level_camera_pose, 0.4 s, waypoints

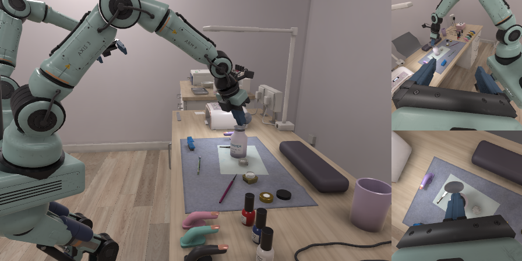R 154 248 836, 39 86 33, 64 0 -76, 0. L -336 36 1068, 58 38 -72, -82 29 -50, 94. Camera 380, 0 32 95, 100 1 0
R539562459539586533564500424000 L416509517558538428418529450094

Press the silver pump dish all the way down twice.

R538566459539586533564500424000
